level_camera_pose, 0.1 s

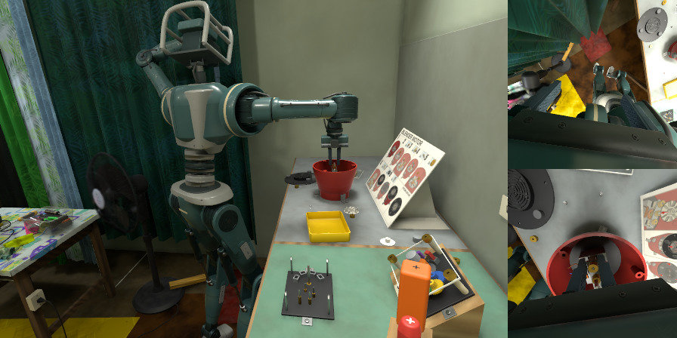R 324 400 1259, 0 100 0, 98 0 -21, 22. L -214 19 1502, 0 100 0, 69 0 -73, 110. Base. Camera 541, -2 30 95, 100 8 0
R581600565500600500598500479022 L447505625500600500569500427110 B500500500

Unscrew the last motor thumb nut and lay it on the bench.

R580600559500600500598500479022
